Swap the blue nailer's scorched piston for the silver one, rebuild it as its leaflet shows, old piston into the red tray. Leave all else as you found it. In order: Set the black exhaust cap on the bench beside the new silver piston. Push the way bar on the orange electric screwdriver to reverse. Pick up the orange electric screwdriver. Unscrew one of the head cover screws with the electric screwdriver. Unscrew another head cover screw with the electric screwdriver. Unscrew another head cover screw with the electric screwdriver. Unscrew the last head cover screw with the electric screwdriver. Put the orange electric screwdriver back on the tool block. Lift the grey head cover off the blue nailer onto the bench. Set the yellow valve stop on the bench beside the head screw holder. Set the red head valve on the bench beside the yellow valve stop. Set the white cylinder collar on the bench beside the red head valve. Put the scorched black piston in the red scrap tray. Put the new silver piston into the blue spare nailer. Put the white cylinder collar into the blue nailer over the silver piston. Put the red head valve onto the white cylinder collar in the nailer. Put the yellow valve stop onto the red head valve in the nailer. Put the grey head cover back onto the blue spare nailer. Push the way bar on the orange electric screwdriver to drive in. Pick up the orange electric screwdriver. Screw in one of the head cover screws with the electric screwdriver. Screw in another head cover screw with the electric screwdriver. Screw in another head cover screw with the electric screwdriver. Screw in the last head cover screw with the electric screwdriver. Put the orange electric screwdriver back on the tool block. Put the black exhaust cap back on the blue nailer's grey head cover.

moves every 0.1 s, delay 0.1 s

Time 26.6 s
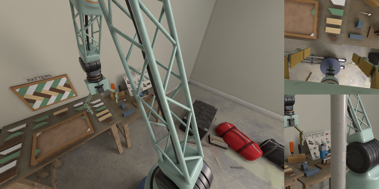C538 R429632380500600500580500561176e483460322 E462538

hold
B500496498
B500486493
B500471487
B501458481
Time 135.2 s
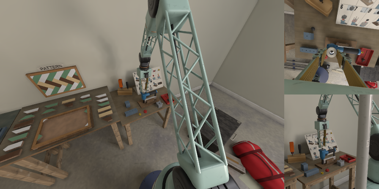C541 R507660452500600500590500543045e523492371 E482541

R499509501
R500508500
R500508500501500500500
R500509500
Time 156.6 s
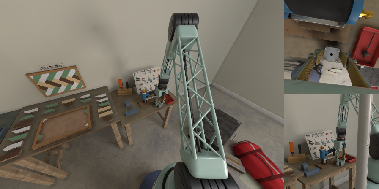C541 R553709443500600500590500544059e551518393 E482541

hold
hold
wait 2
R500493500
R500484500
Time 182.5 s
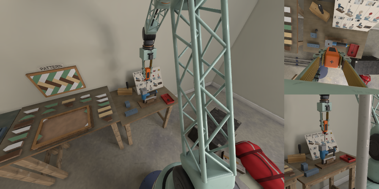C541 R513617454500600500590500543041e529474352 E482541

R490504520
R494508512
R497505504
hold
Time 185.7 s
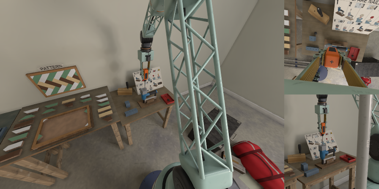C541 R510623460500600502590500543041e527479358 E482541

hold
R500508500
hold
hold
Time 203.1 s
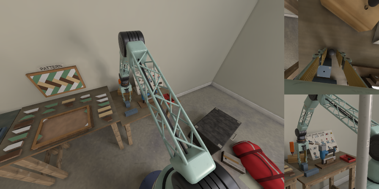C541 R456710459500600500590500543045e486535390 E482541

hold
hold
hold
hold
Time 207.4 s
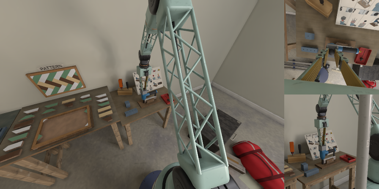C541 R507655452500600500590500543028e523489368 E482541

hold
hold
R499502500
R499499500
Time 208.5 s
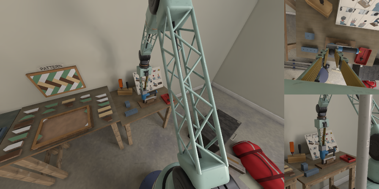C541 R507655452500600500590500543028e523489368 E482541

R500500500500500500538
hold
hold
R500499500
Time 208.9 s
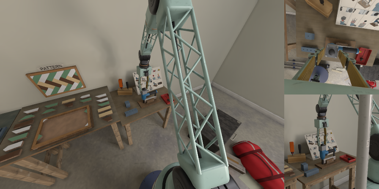C541 R507655452500600500590500543070e523489368 E482541

R500493500
R500484500
R500473499
R501465498500500500540
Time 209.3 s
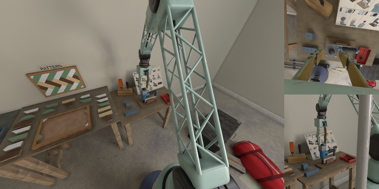C541 R507651452500600500590500543070e524486365 E482541

R504461493499500500540
R507461486499500500540
R512464477499500500540
R515467469499500500540
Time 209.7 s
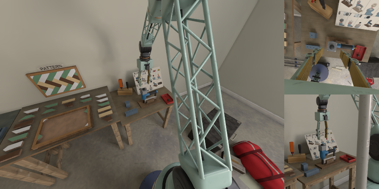C541 R509634448500600500590500543094e527476353 E482541

R516470468499500500540
R515473470499500500540
R512480478498500499540
R508487485498500499532
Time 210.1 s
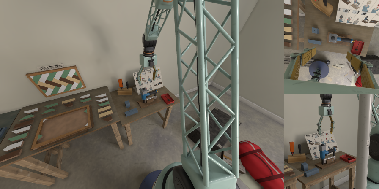C541 R515622435499600502590500543152e531465339 E482541

R503495493
hold
hold
hold
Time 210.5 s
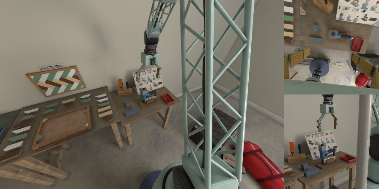C541 R516619432500600501590500543176e531464338 E482541

hold
R500500500
hold
hold
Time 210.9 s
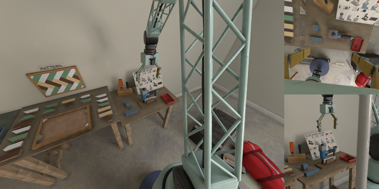C541 R516619432500600500590500543176e531465338 E482541

hold
hold
hold
hold
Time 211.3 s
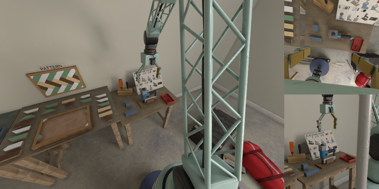C541 R516619432500600500590500543176e531465338 E482541

hold
hold
hold
hold
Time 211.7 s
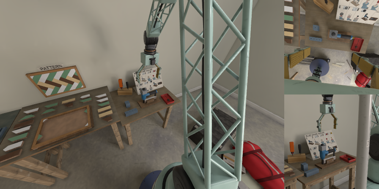C541 R516619432500600500590500543176e531465338 E482541

done
